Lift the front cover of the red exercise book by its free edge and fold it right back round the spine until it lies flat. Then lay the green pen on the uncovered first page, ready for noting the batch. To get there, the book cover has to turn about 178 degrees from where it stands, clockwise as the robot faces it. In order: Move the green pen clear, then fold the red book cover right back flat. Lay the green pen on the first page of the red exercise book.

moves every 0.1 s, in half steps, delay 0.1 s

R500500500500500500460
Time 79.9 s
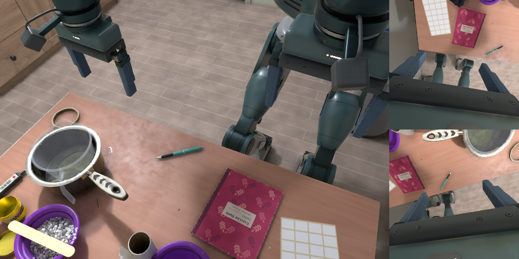C550 R452592357500600501414500552110e453547431 L536575316500600500414500551110e611533320

R507514503500506500460
R515534505500514500460
R526560509500522500460
R535578512500530500460
R541588513500534500460
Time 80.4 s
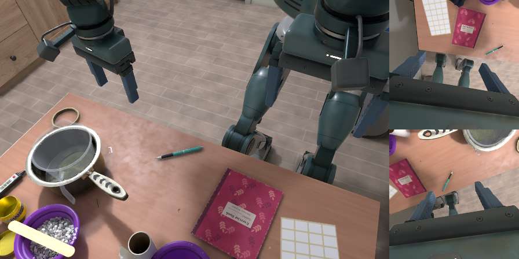C550 R456600359500600501421500561077e452550433 L536575316500600500414500551110e611533320

R543590512500536500460
R543592514500536500467e495524505
R541590515498536498500
R541590513498536498500
R541590513500536500500
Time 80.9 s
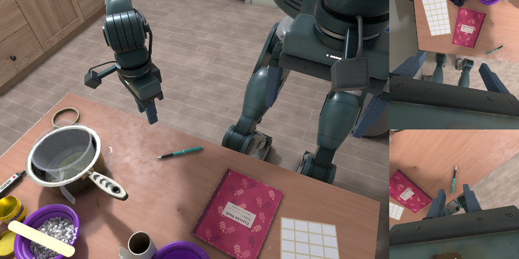C550 R467624362500600500445500583032e451557434 L536575316500600500414500551110e611533320

R543590512500536500500
R543592512500536500500
R537592511500532500500e501532484
R528594509500524500500e504530477
R517582505498514500500
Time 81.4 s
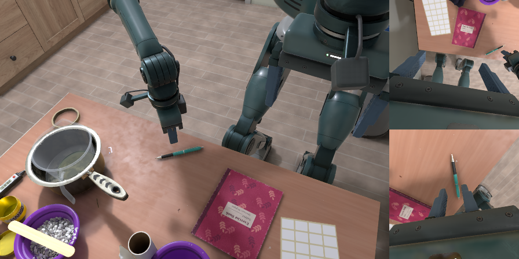C550 R477648365500600501472499596030e451566431 L536575316500600500414500551110e611533320

R507562503
R502536500
R500514500
hold
hold
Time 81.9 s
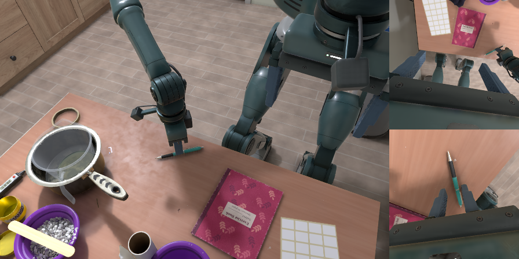C550 R479659366500600500476500597030e451571427 L536575316500600500414500551110e611533320

R498500500500502498492
R500502500
R500506502500500500500
R502510502
R502512502
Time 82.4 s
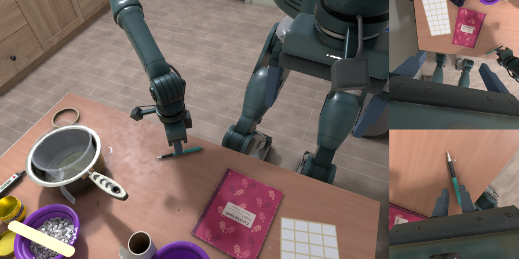C550 R479660366500600500477500597022e451572428 L536575316500600500414500551110e611533320

R500512502
R500510502500498500500
R500510502
R500510502
R500510500
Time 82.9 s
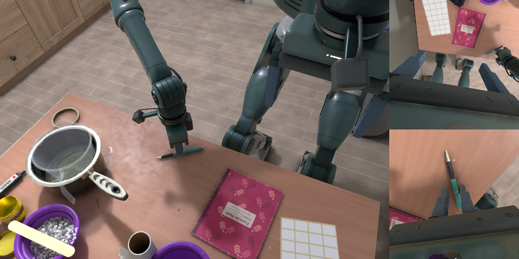C550 R479663366500600500476500597022e452573427 L536575316500600500414500551110e611533320

R500510500
R500512500
R500512500
R500510500
R502510500
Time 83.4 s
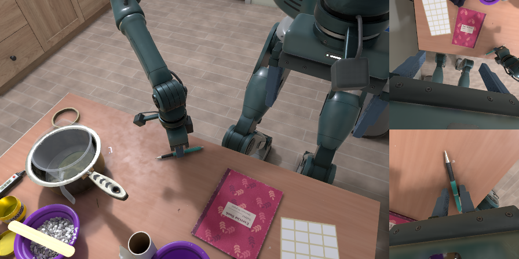C550 R479666366500600500476500597022e452575427 L536575316500600500414500551110e611534320

R502510500
R500512500
R500512500
R500510500
R500510500
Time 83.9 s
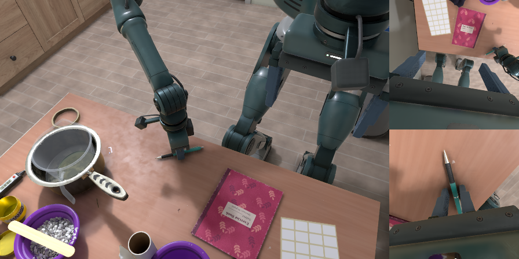C550 R479669366500600500476500597022e452576426 L536575316500600500414500551110e611534320

R500500500
hold
hold
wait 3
R498500500
R498498500
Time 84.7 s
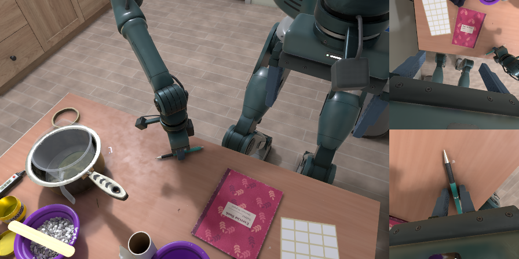C550 R480669366500600500476500597022e452576426 L536575316500600500414500551110e611534320

R498498500500500500486
hold
hold
hold
hold
R500500500500500500497
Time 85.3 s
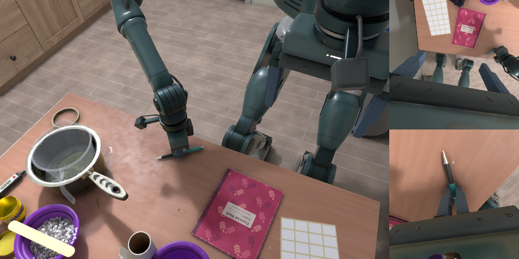C550 R479669367500600500476500597009e452576426 L536575316500600500414500551110e611534320

hold
hold
R492482500500488500500
R482468501500476500500
R468470502500468500500
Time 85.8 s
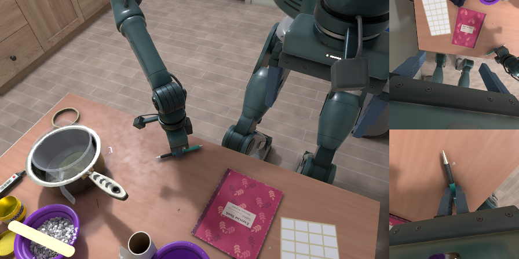C550 R478666366500600500470500596009e452576426 L536575316500600500414500551110e611534320

R460486505500464500500
R454496505500462500500
R452500505500462500500
R452500503500462502500
R452502505500464502500
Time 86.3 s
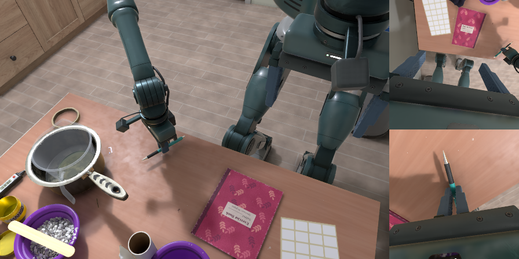C550 R467664368500600500441500581009e451573432 L536575316500600500414500551110e611534320

R456510504500462502500
R464518503500464500500
R478524502500472500500
R490524502500482500513
R498514500
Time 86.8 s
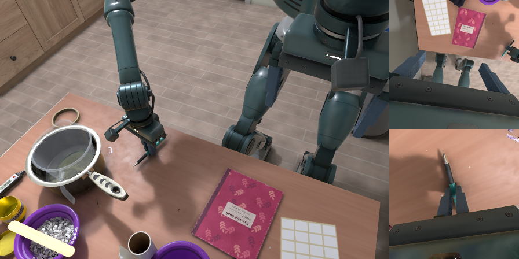C550 R458667369500600500420500561010e450574434 L536575316500600500414500551110e611534320

hold
R500500500
hold
hold
R504474497498498502518
R513450493497498505500
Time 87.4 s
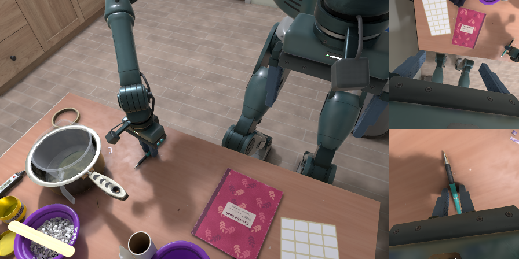C550 R458669369500600500419500559022e450575433 L536575316500600500414500551110e611534320

R539444479492496512500e499466494
R563458468489494516500
R583476456487494519500
R593490454486494521500
R597498451486494521500
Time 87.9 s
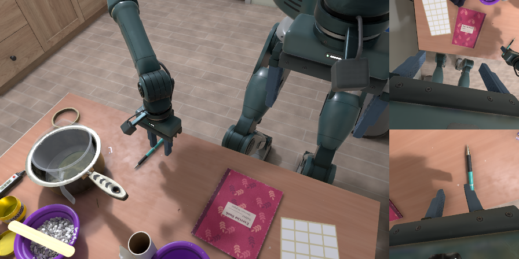C550 R467658364491599493417496556040e451569429 L536575316500600500414500551110e611534320

R597500451485494519500
R595500452485494519500
R595498454485492519500
R597496451486492521500
R597498451486494521500
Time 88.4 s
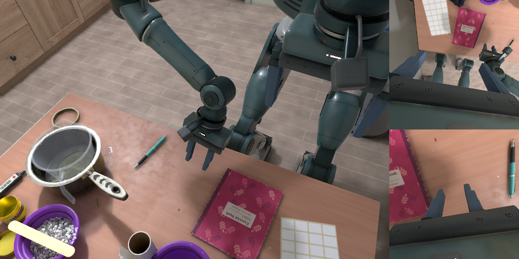C550 R494657349472594479415487552040e460573407 L536575316500600500414500551110e611534320

R595498452485494519500
R595496452485492519500
R595496452485492519500
R597498451486492521500
R595504454486494521500
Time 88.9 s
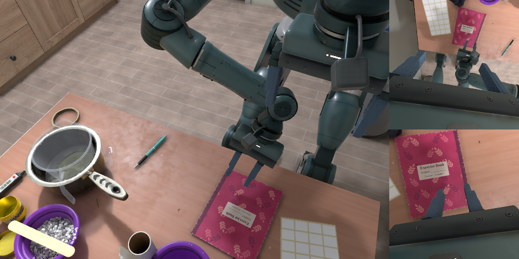C550 R519656336457583465416477549040e481578384 L536575316500600500414500551110e611534320

R588508457485494519500
R566518469488494514500
R541524480492494510500
R519520490495496505500
hold
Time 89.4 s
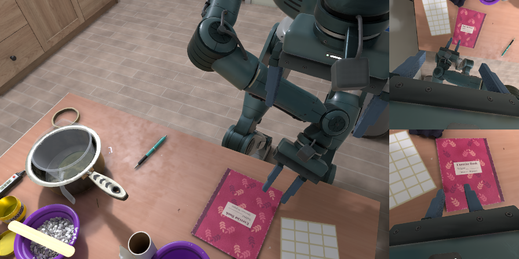C550 R538660327447572454417469547040e505584374 L536575316500600500414500551110e611534320

hold
R500500500500500500500
hold
hold
R500504500
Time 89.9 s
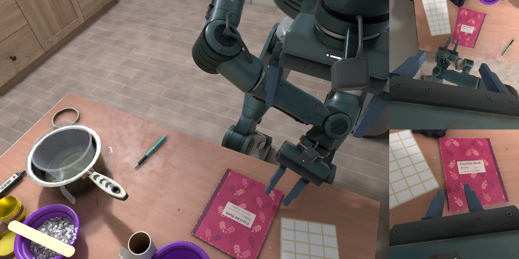C550 R539661326447571453417469547040e506585374 L536575316500600500414500551110e611534320

R500510498
R500512498500498500500
R500510500
R502510500
R502510500
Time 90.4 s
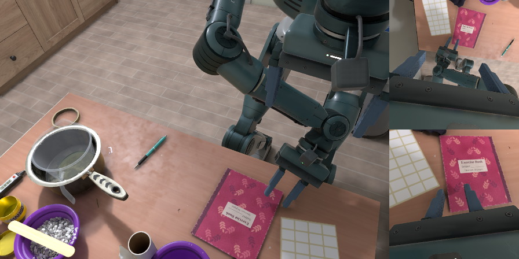C550 R539663326447571453417469546040e507586374 L536575316500600500414500551110e611534320

R500510500
R500510500
R500510500
R500510500
R500500500
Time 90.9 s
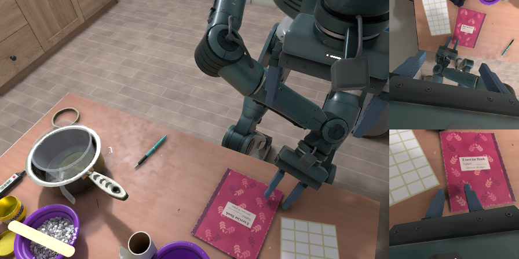C550 R539665326447571453417469546040e508588374 L536575316500600500414500551110e611534320

hold
hold
hold
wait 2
R494500503
R491500506
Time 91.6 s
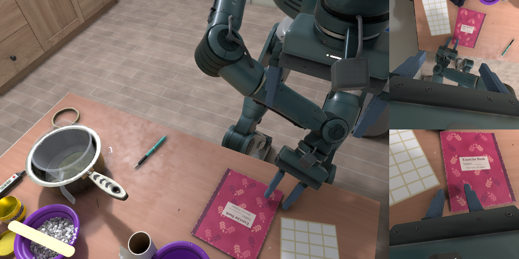C550 R539665326447571453417469546040e508587374 L536575316500600500414500551110e611534320

R489500506
R493498503
R493498503
R493496503
R491496504500500502500
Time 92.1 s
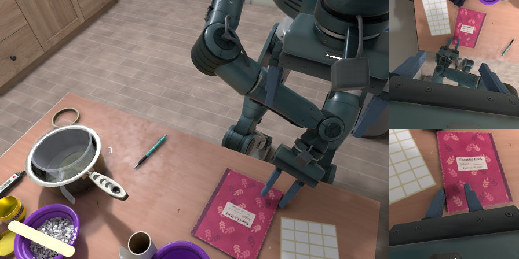C550 R537665327448571453417469546040e506587374 L536575316500600500414500551110e611534320

R493494503503500504500
R494492503503500506500
R496488503503500507500
R494486503507500513500
R494480503509500517500
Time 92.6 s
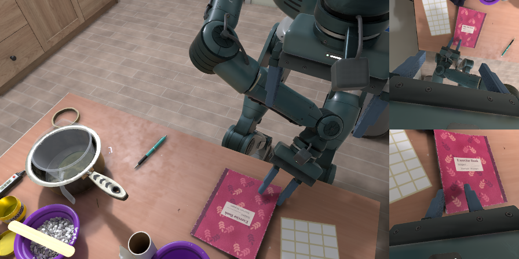C550 R536663328445570454418465546040e505585374 L536575316500600500414500551110e611534320

R493474503510500519500
R493466503510500521500
R489460506512500520500
R487458508509500517500
R491470506506500509500
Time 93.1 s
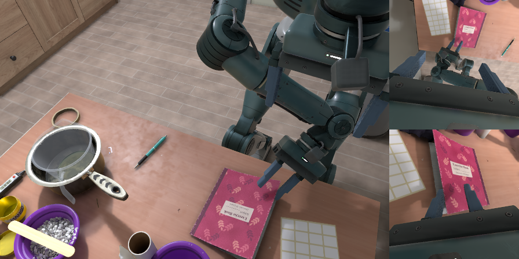C550 R534656329434564460425448541040e509581372 L536575316500600500414500551110e611534320

hold
hold
hold
R485474509500500502500
R467446518
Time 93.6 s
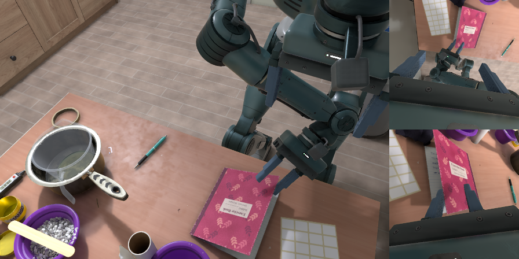C550 R532652330432562462427444540040e509579372 L536575316500600500414500551110e611534320

R446432528497500496500e426448518
R433438533493500487478e402450532
R426452528496500476500
R426466520500500467500
R426476520503500463500
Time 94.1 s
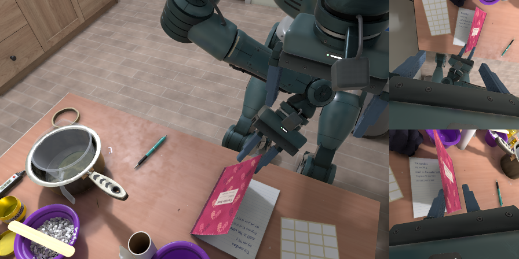C550 R519637336437566459423452541029e490566379 L536575316499600500414500551110e611533320

R425478524503500461500
R424486528501502461500
R424498530501502461500
R426510530501502463500
R430518529501502463520
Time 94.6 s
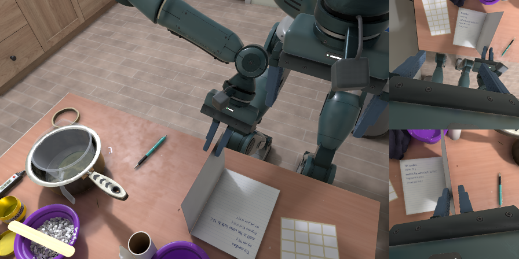C550 R500633343464584461411481541018e462560405 L536575316499600500414499551110e611533320

R442526525501502461500
R449532522501500461500
R457536518501498461500
R459540518503498461500
R457550518503498463500
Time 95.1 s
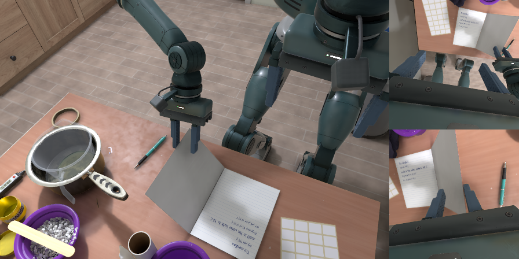C550 R485640350495592461410512541038e450565432 L536575316499600500414499551110e611533320

R455562519504496465500
R462572515505494471500
R472576511506494479500
R485572507506496489500
R491560504501498496500
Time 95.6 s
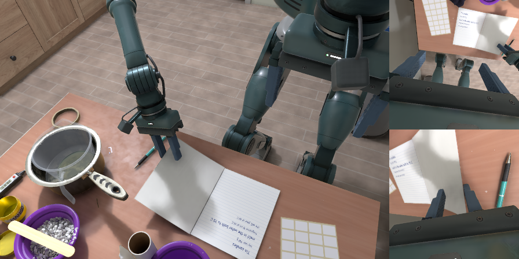C550 R475656354522591465416536539038e449574440 L536575316499600500414500551110e611533320

R491538504
R485518507500500500500
R483500507
R483490507
R487476507
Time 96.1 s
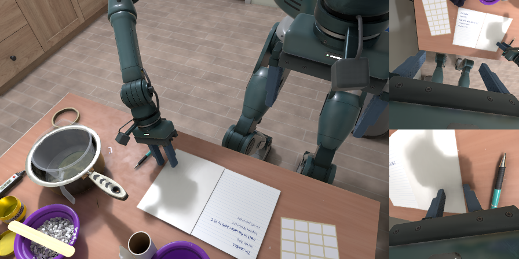C550 R472665356525591466416538539038e450578440 L536575316500600500414500551110e611533320

R491468506
R496476503
R498490500
hold
hold
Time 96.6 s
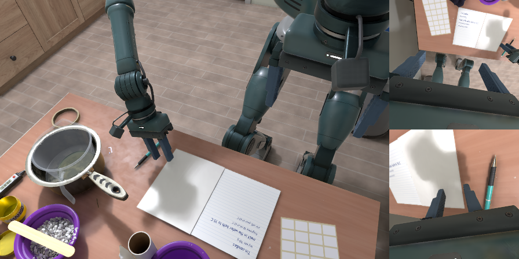C550 R470660357525591466416538539038e449576442 L536575316500600500414500551110e611533320

R490502510509504506492
R478506522521508512500
R473508529528510517500
R471508532528512517500e500480480
R469510532528512517500
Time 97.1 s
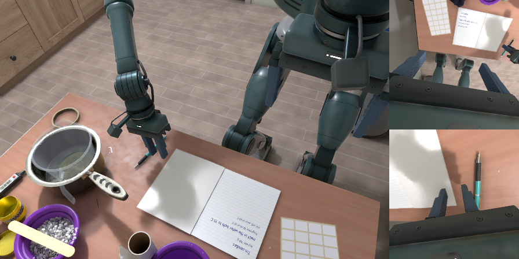C550 R465661361515596478416524548030e449574440 L536575316500600500414500551110e611533320

R469512532528512517500
R473514529525510516500
R478516524521508514500
R486512515514504510500
hold
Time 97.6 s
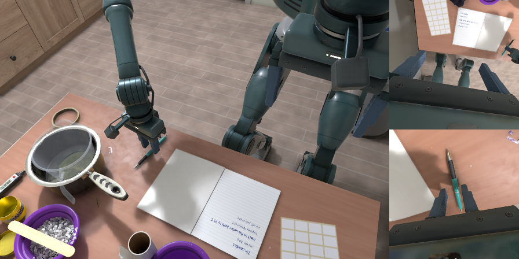C550 R459664369500600499419501559030e450572435 L536575316500600500414500551110e611534320

hold
hold
R500502500500500498492
R500506498
R500510498
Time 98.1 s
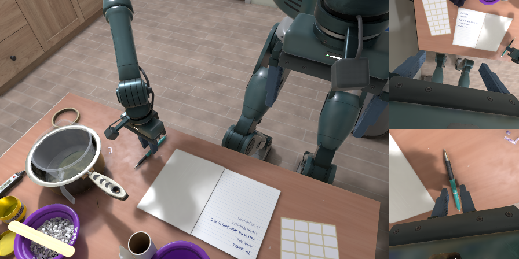C550 R458665369500600500419500559022e450572434 L536575316500600500414500551110e611534320

R500510498
R498510498
R498510500
R500510500
R500510500
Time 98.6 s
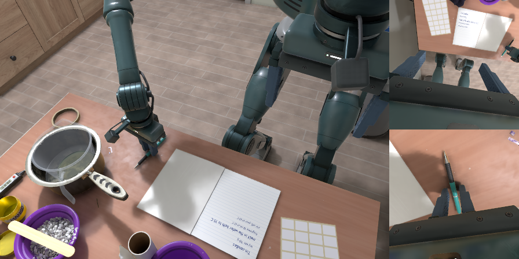C550 R458668369500600500419500559022e450573433 L536575316500600500414500551110e611534320

R500512500
R500512500
R500510500
R500500500
hold
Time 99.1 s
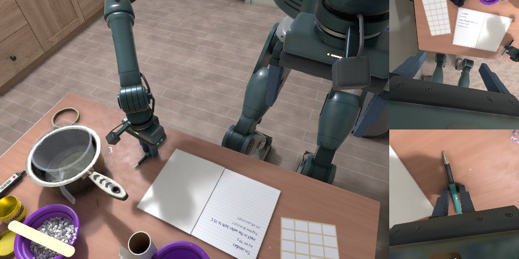C550 R458669369500600500419500559022e451574432 L537575316499600500414499551110e611534320

hold
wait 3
R500498500
R500498500500500500486
hold
hold
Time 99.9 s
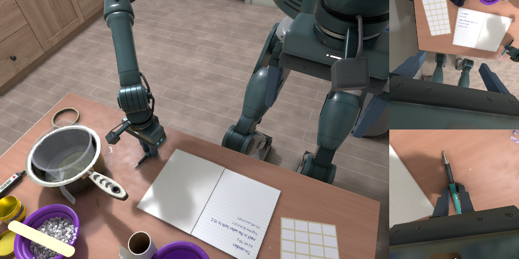C550 R458669369500600500419500559016e450574432 L536575316500600500414500551110e611534320

hold
hold
hold
R509474494
R523450483500498500500
R546444465500496500500
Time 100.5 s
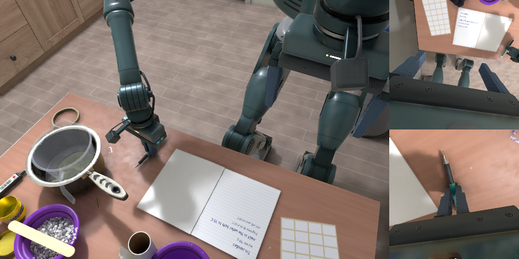C550 R459667369500600500419500559009e450573432 L536575316500600500414500551110e611534320

R568458449500494500500
R584476436500492500500
R589490432500492500500
R591498432500494500500e536500412
R591498432500494500500
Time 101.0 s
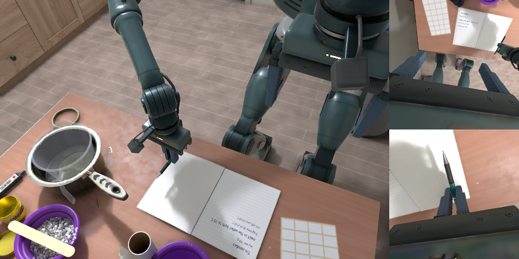C550 R478658353500600500416500554009e454571419 L536575316500600500414500551110e611534320

R591498430500494500500
R589498432500494500500
R589498432500494500500
R589498432500494500500
R586504435498494500500
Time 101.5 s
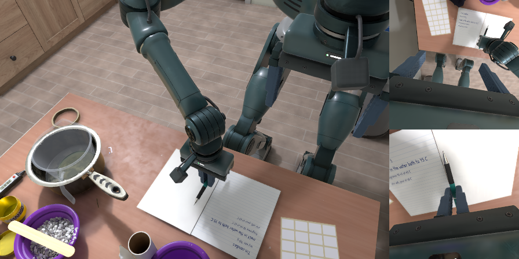C550 R499657337500600501413500550009e467572397 L536575316500600500414500551110e611534320

R576514441498494500500
R559530454498494500500
R541546468500494500500
R521544482
R511534492
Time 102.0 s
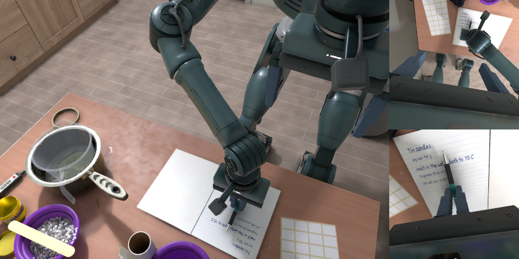C550 R517664322500600501410499544009e483579383 L536575316500600500414500551110e611534320

R504518497
hold
hold
hold
R500498500500500500513 L519494494
R500494500500500500527 L541486488
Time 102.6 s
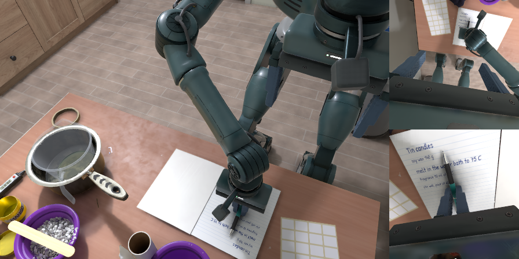C550 R518668322500600500410500544009e486582382 L536575316500600500414500551110e611534320

R500476500 L558480481
R500454500500500500537 L561478480
R503430504 L554482484
R506416511 L541486488
R505410513e481440508 L521492494
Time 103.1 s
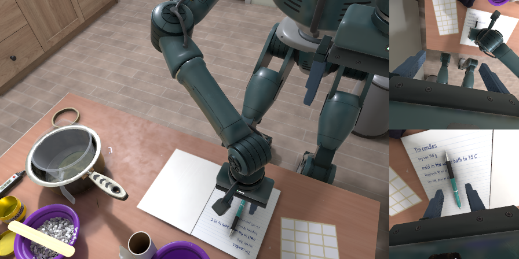C550 R518659322500600500410500544049e483577383 L550571312499600500414499551110e623534318

R507416513
R504434511
R504456509
R501476504
hold
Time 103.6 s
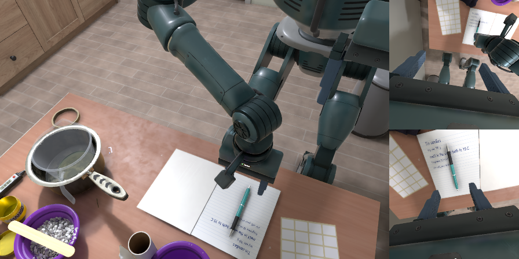C550 R520640325500600500410500544059e479565385 L552570311499600500414499551110e625534318

R500500500
hold
hold
hold
hold
